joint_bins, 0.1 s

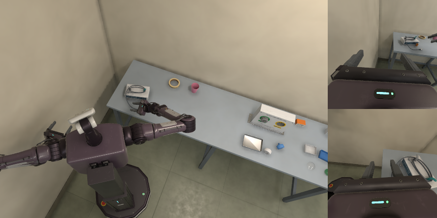R joints 2 86 -42 114 -5 20 -137, 447 -231 176, 50 73 -47, 86 -48 17, 46. L joints 31 106 -106 137 47 10 -128, 357 267 251, 86 -45 -26, -47 -88 -1, 110. Torso joints 870. Base. Camera -440 -202 1735, 46 -14 -88, -23 -97 4

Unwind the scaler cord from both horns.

131 124 129 116 116 130 130 107 128 128 128 128 128 128 128 255 128 128 128 128
